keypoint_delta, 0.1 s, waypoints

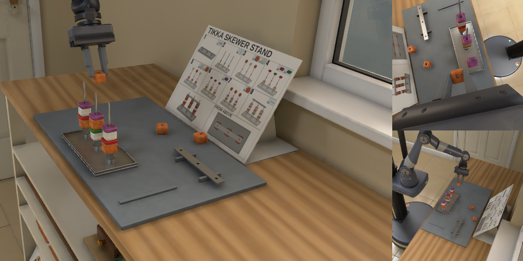R -237 397 1208, 22 91 -34, -83 0 -56, 28. Base. Camera 585, 2 42 91, 100 -6 0

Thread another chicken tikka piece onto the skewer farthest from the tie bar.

R460471475495499496501499502 B500500500
